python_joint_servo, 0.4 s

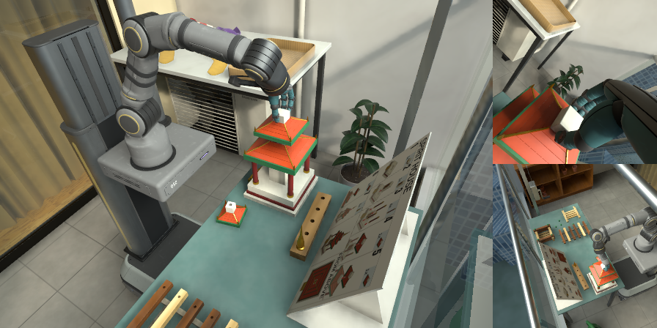R joints -14 18 -16 81 42 85 -97, 470 117 269, 0 1 -100, 0 100 1, 28, tips 14 18 105, 17 59 106, 3 59 105. Torso joints 466. Camera 784 -498 708, -44 62 -66, 85 52 -8
arm.servo_j([-0.241, 0.313, -0.277, 1.407, 0.739, 1.485, -1.685])
arm.gripper.move(0.028)
arm.move_thumb(0.014, 0.018, 0.105)
arm.move_index(0.017, 0.059, 0.106)
arm.move_middle(0.003, 0.059, 0.105)
torso.move(0.466)

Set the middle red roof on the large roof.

arm.servo_j([-0.243, 0.310, -0.278, 1.416, 0.738, 1.477, -1.690])
arm.gripper.move(0.013)
arm.move_thumb(0.013, 0.026, 0.103)
arm.move_index(0.017, 0.053, 0.105)
arm.move_middle(0.004, 0.057, 0.104)
